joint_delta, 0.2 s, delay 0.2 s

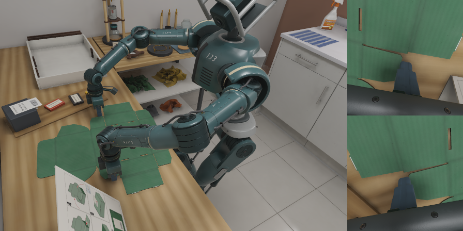R joints 89 14 -115 58 103 -69 32, 576 -114 839, -1 0 -100, -17 98 0, 0. L joints 97 42 -124 85 99 -62 50, 511 272 840, 0 0 -100, -18 98 0, 0. Torso joints 393. Base. Camera 453 849 1614, -20 -75 -64, -98 19 7

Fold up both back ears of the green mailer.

R540499491524530490510501 L530503516517515468506501 T496
